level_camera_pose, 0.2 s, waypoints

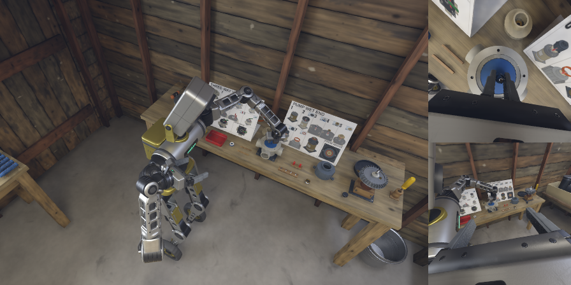R -54 821 600, 74 29 61, 67 -19 -72, 110. L 405 1242 1131, -2 92 40, 100 0 5, 17. Base. Camera 1352, 2 75 67, 100 -2 0
R486705400574529561567481428110 L601810533498592540600500505017 B500500500

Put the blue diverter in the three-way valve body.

L601811533498592540600500505000
